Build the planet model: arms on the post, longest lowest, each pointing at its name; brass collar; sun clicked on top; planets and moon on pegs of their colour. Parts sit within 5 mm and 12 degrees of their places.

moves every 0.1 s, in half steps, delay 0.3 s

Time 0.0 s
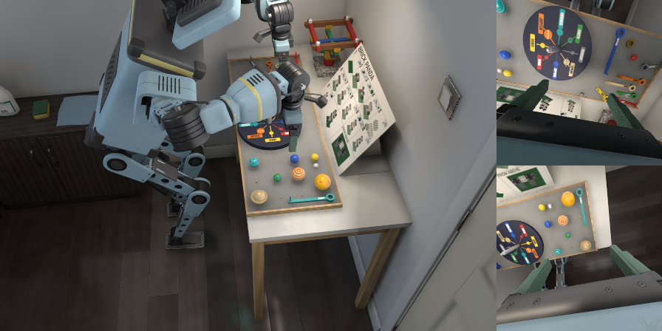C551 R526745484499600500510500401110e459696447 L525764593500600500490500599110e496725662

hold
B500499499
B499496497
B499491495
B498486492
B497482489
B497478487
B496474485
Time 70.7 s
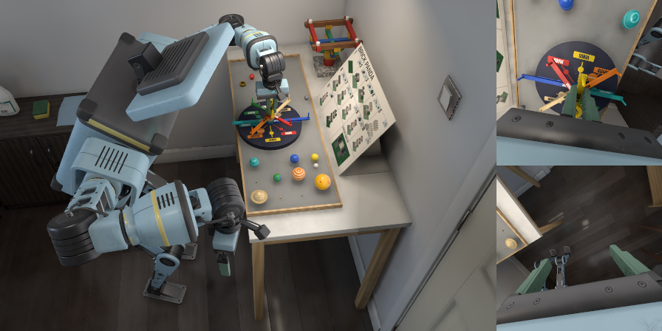C551 R485745388499600500482500402110e410696372 L516790558500600500401500489011e481747626

hold
L500518500
L500534500
L500534500
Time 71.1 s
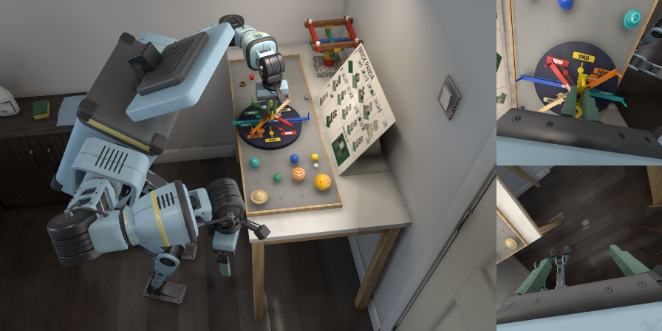C551 R485745388499600500482500402110e410696372 L516791558500600500401500489011e481748626

L500522500500500500510
L500512500
hold
hold
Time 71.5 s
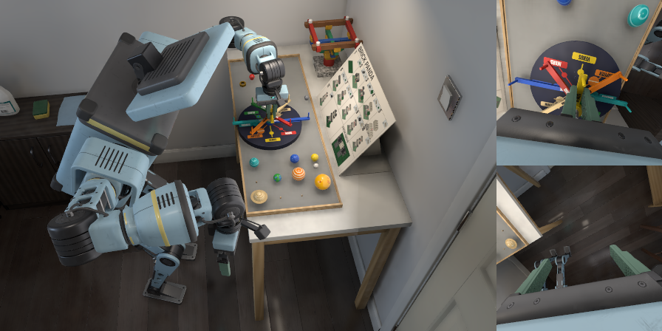C551 R485745388499600500482500402110e410696372 L516797558500600500401500489011e480750626

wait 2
L500474504
L498448514500498500500
L495436544500496500500
L490438580500492500500
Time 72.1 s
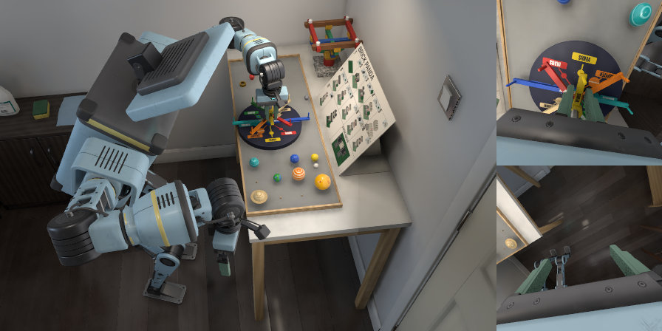C551 R485745388499600500482500402110e410696372 L516798558500600500401500489021e480750626

L485458606500490500500
L481482617500490500500
L480500621500490500500
L482510622500490500500
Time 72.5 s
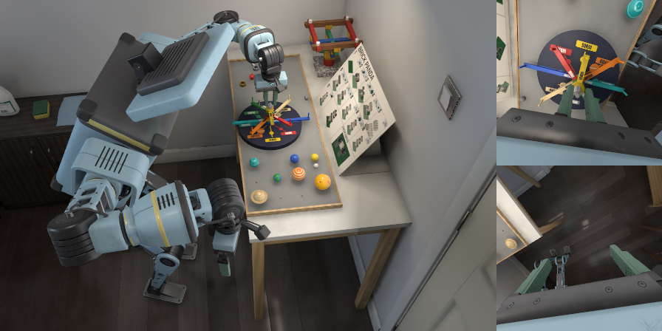C551 R485745388499600500482500402110e410696372 L515785568500600500401500486021e474745632

L482520622500490502500
L480524621500488502500
L480528619502488500500
L483532618502490498500e430486514
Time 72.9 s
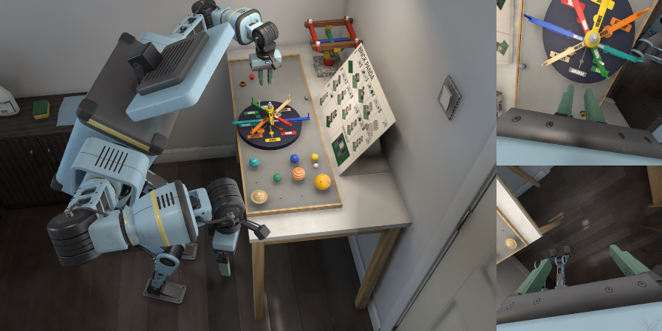C551 R485745388499600500482500402110e410696372 L510785598500600499403500477021e448740645

L483536618500490500500e442494508
L483538618500490500500
L483542616502490500500
L483544614502490500500
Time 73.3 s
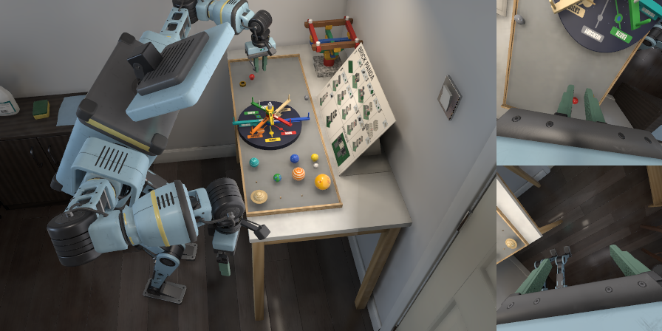C551 R485745388499600500482500402110e410696372 L507790621500600499405500470021e435737648

L483546608502490500500
L485548598502490500500
L490540572
L495528542500496500500
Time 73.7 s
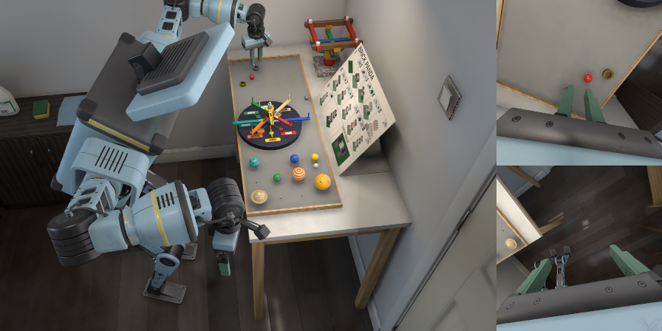C551 R485745388499600500482500402110e410696372 L502801650500600499408499462021e426735649

L497516518
L500508506
hold
L500502500
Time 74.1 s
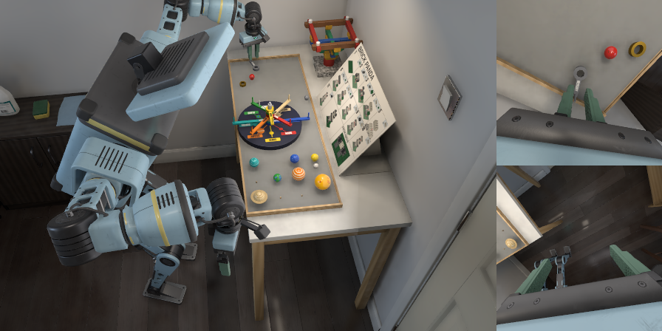C551 R485745388499600500482500402110e410696372 L500808663500600499409499458021e427735649

hold
hold
hold
L500514500500500498500
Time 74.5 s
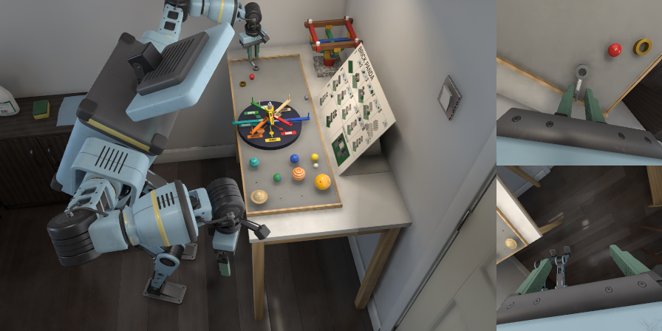C551 R485745388499600500482500402110e410696372 L500809664500600499410499457021e427735649

L500528498e498508500
L498538498
L500538500
L500530500
L500518500
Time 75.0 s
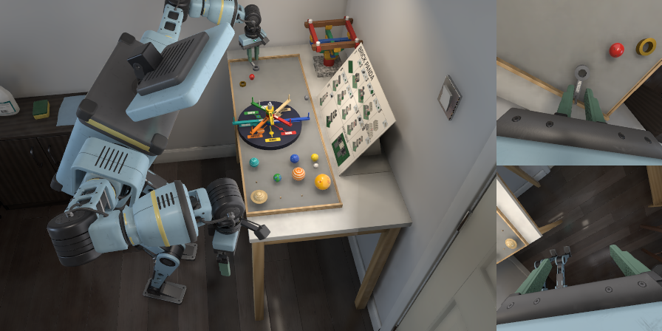C551 R485745388499600500482500402110e410696372 L500814663501600500409500457021e428736649

L500508500
hold
hold
L500500500500500500493
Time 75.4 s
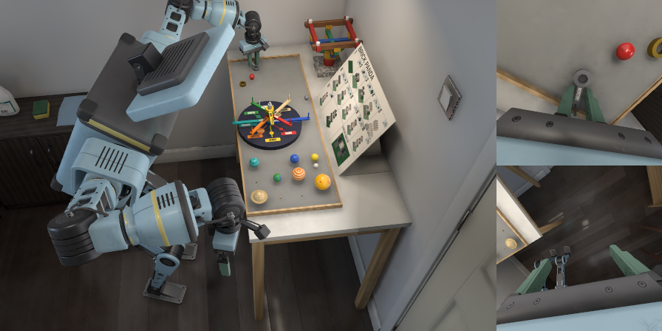C551 R485745388499600500482500402110e410696372 L500819663501600499410500457021e429737649

hold
L500500500500500500494
hold
L500500500500500500496
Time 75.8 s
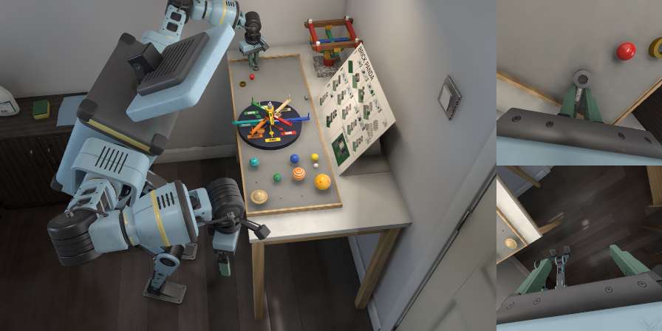C551 R485745388499600500482500402110e410696372 L500819663501600499410500457014e430737649

hold
L500500500500500500496
L500500500500500500504
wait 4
L500474500
L500444500
L500412500
L500392500e480494501
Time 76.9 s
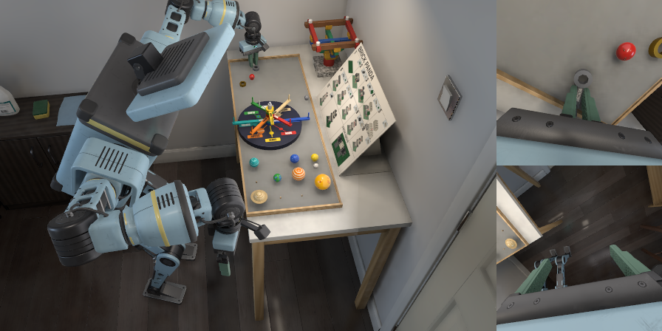C551 R485745388499600500482500402110e410696372 L500819663501600499410500457011e430737649

L500384500
L502392496
L503420472500502500500
L508446444500506500500
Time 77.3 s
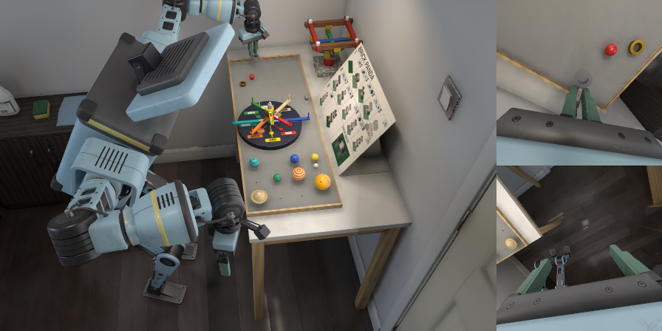C551 R485745388499600500482500402110e410695372 L500798663501600499410501457011e424735649

L515468414500510500500
L519480391500512500500e524506499
L522488381500512502500e534510499
L520494379498512502500e540516499
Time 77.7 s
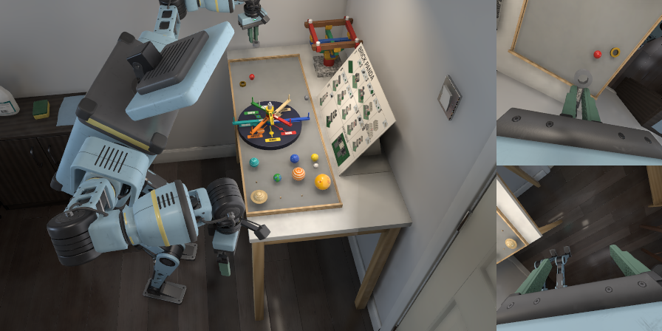C551 R485745388499600500482500402110e410695372 L501782655501600500408501460011e425734649

L520498381498514500500
L520502381498514500500
L520502381498512500500
L520504381500512500500
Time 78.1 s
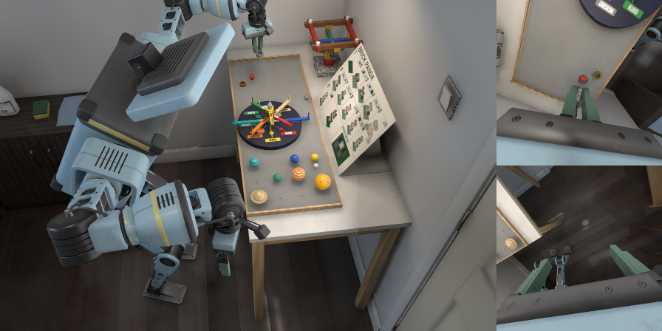C551 R485745388499600500482500402110e410696372 L505780629501600500405501469011e433736648

L520508381500514500500
L519510383500514500500
L519514389498512500500
L517518398498510500500e577518462
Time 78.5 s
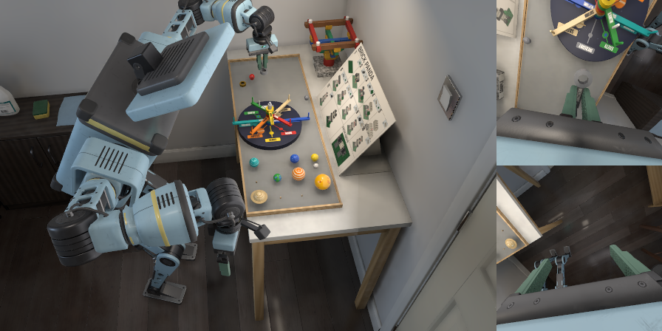C551 R485745388499600500482500402110e410696372 L509780606501600500403501478011e445739646

L510518426500508500500e559512466
L505516454e535508479
L503512478498502500500
L502506494
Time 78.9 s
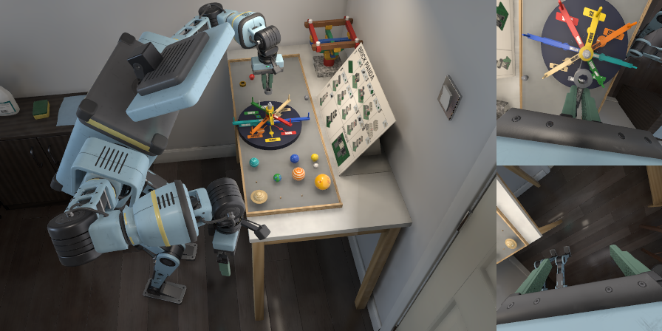C551 R485745388499600500482500402110e410696372 L513783581500600500401500487011e464744638

hold
L500502500
hold
hold
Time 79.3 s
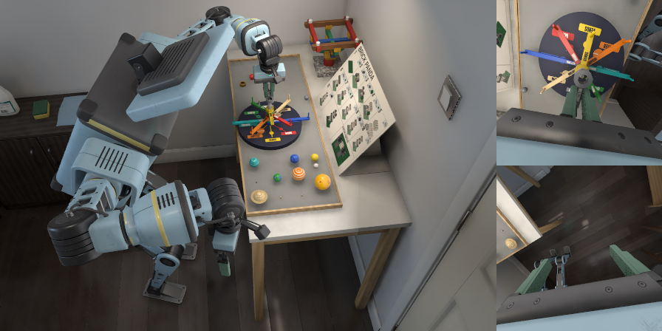C551 R485745388499600500482500402110e410696372 L514786575501600500401500489011e469745635

hold
L500502500
L500506500500502500500
L500510502
L500510502
L500510500
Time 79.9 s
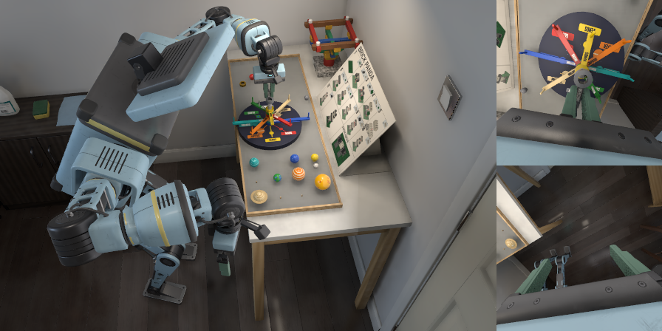C551 R485745388499600500482500402110e410696372 L514787575500600500401500490011e469745635

L500510500
L500510500
L500510500
L500510500
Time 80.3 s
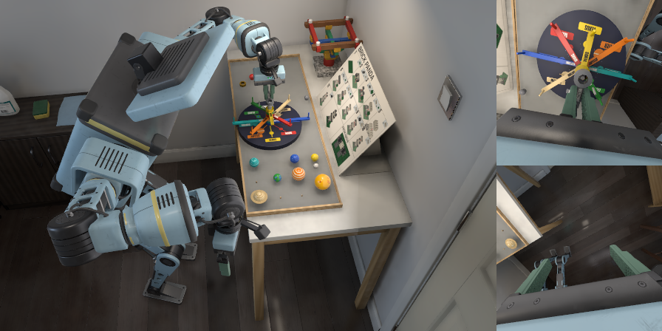C551 R485745388499600500482500402110e410696372 L514789575501600500401500490011e468746636

L500510500
L500506500
L500502500
hold
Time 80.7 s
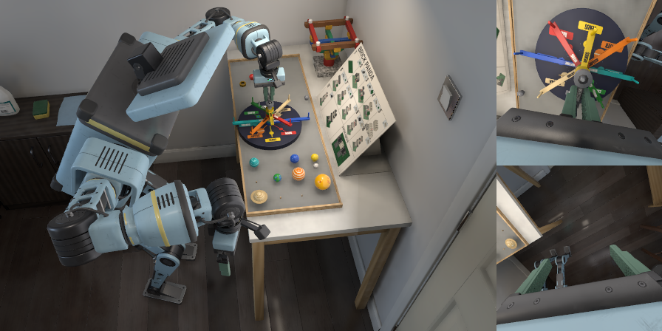C551 R485745388499600500482500402110e410696372 L514791575500600500401500490011e468746636

hold
L500510500
L500520500
L500520500
L500514500500500500510
hold
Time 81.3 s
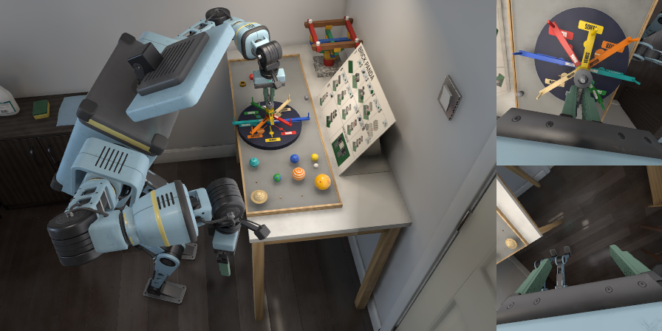C551 R485745388499600500482500402110e410696372 L514792575501600500401500490011e468747636

L500502500
hold
hold
hold
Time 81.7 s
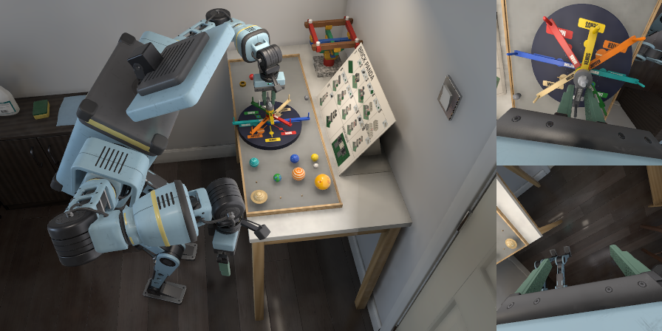C551 R485745388499600500482500402110e410696372 L514795575500600500401500490021e468748636

L500474502
L498448508
L485442534
L470454563500500500516
L459480589
L451512605500500502500
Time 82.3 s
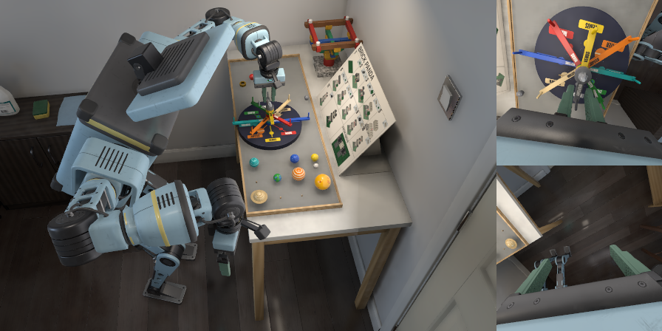C551 R485745388499600500482500402110e410696372 L514790576501600500401501490021e468746636

L449532609
L451544607
L453552605
L453556601e406476507
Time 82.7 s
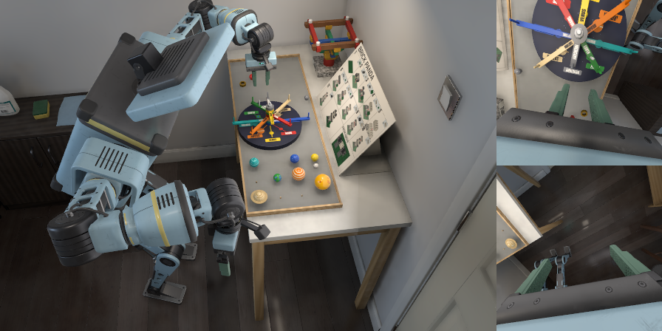C551 R485745388499600500482500402110e410696372 L506785594500600499401500490037e449741645

L457560595
L462562583
L470552559
L485536536502500500500
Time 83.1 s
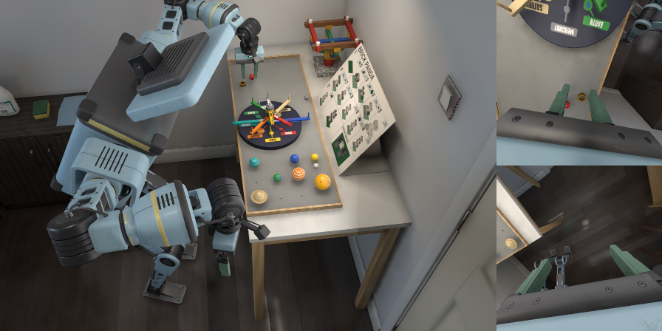C551 R485745388499600500482500402110e410696372 L494798619500600499401500490037e422733649

L494520516
L498508504
L500502500
L500502500
